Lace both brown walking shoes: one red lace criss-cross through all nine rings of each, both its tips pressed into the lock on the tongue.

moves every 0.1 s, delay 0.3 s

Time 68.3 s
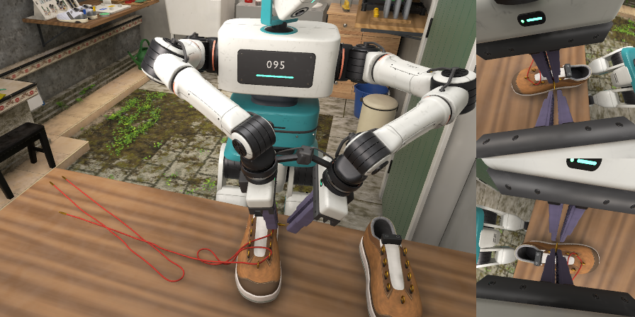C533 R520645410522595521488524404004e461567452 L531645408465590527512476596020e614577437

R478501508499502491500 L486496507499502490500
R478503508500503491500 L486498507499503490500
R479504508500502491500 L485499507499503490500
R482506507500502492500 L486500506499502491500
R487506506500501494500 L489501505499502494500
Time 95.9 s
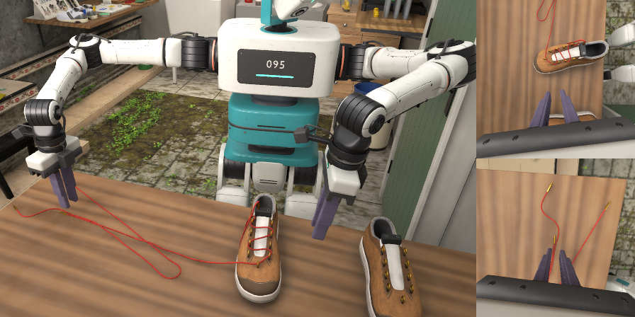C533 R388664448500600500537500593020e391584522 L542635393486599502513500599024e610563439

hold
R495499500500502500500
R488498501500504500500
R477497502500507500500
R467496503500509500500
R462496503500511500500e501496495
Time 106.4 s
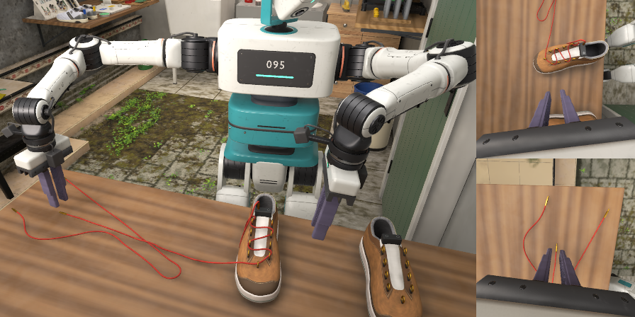C533 R383663448499600500539500592020e391584521 L542635393486599502513500599024e610563439

hold
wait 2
R500500500
hold
hold
R497504499500499500496
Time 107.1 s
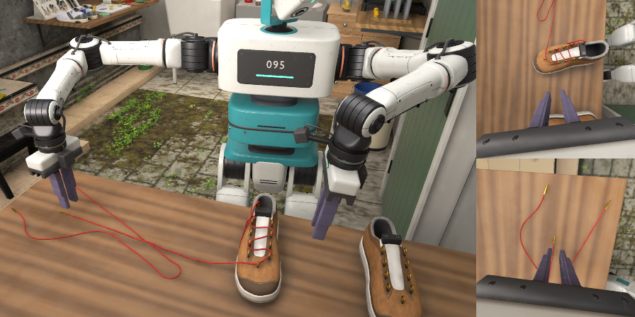C533 R388664448500600500537500593020e391585522 L542635393486599502513500599024e610563439

R493509499500498500500
R492514499500498500500e501499495
R493516499500498500500e501499495
R496515499e501500496
R499513499e500501497
R499509499e501500498
R499506500
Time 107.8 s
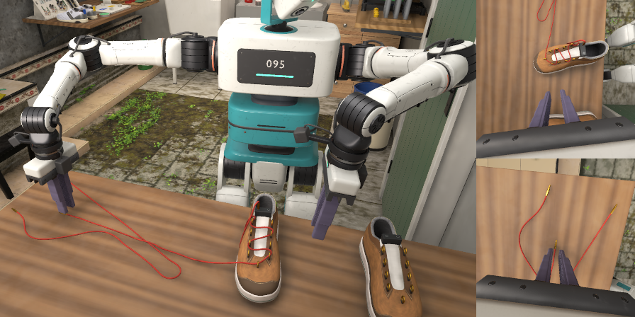C533 R385669447500600500534500594016e392585520 L542635393486599501513500599024e610562439

R500503500
hold
hold
R500500500500499500491
hold
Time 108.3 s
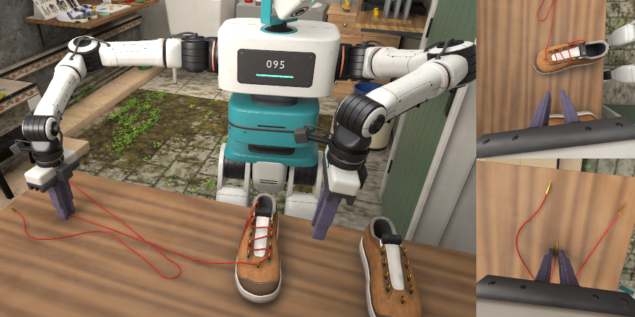C533 R385674447500600500534500594016e392585519 L542635393486599502513500599024e610562439

hold
hold
hold
R500500500500500500497
hold
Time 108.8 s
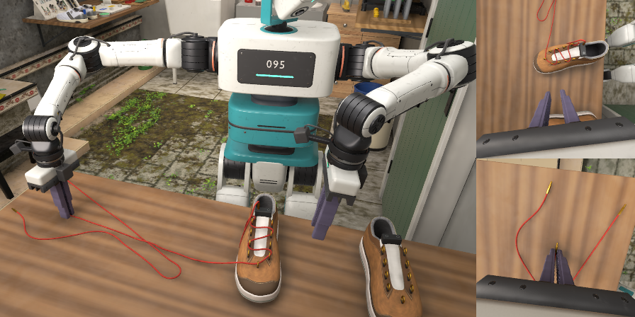C533 R385674447500600500533500594005e392585519 L542635393486599502513500599024e610562439

hold
R502492499500499500509 L495501501501500500500
R504482498500497501500 L489503502502500499500
R510468496500492502500 L480506503503500499500
R518457493500485502500 L472508504505500499500
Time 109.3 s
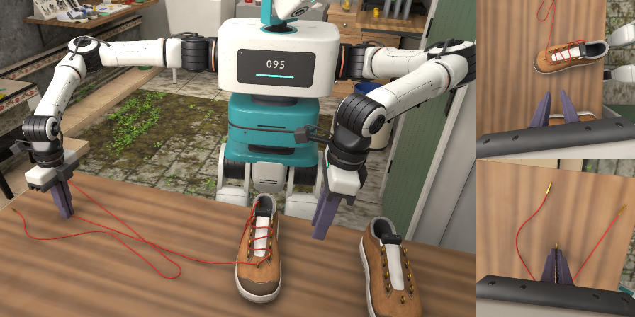C533 R385674447500600500533500594004e392585519 L542635393486599502513500599024e610562439

R530453488499475503500 L467511505506500499500
R541456483499465504500 L464514505506500499500
R549464480498460504500 L466517505506500498500
R552472478498457504500e504486479 L469518505506500499500
R553480478497456503500e505486478 L476519504504501499500
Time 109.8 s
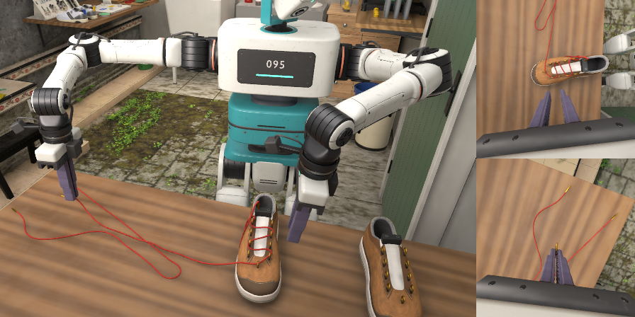C533 R396653443495600497503503600005e392583520 L528640395488599510513491599024e597566436

R553484478495456503500e505488481 L484518502502501500500
R553488478494455502500 L491514501501500500500
R553491478494455500500 L496509500
R553495478495456499500 L499505500
R553497478494456499500
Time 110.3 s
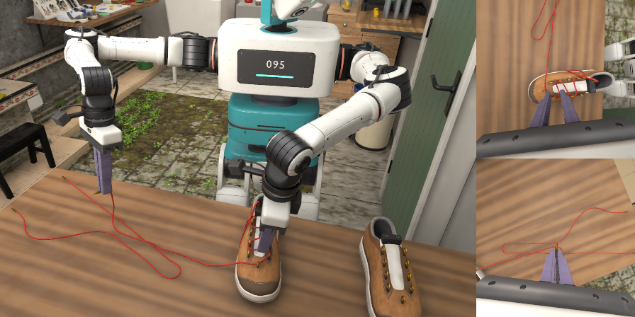C533 R424640431494599486428506570005e394576509 L515649397490598519514482597024e578575434

R554499478494455498500e510496476
R553502478494455496500e512498474
R552504477495456496500
R553506478495456495500
R553509478496455494500
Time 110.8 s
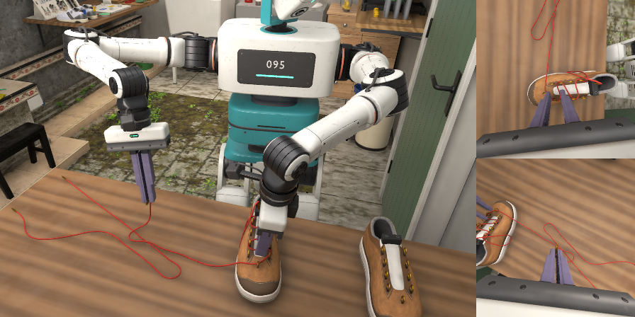C533 R453638419512597478401510491005e399573496 L514651398490598519514482597024e577576434

R552512477497455494500
R551517478498457494500
R549521480498459494500
R539524484498467495500
R528525488499476497500
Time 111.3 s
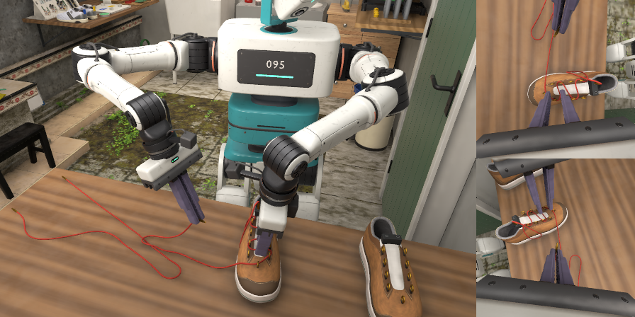C533 R482643407535593493442516420005e411577475 L514651398490598519514482597024e577576434

R516521493499486498500
R508515496499493499500
R502507498
hold
hold
